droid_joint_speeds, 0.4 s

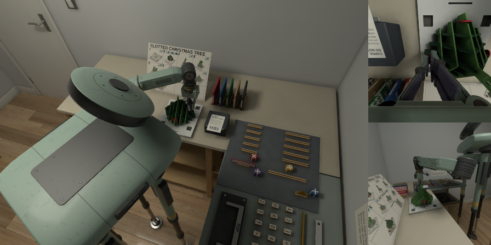R joints -80 101 74 122 72 97 115, 599 112 114, 0 0 -100, -34 94 0, 2. Torso joints 606. Base. Camera -85 -498 1097, 45 45 -77, 63 -77 -9

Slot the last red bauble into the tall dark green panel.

[0.00, -0.01, 0.02, 0.01, 0.02, -0.01, 0.00, 1.00, 0.000, 0.000, 0.000, 0.000]
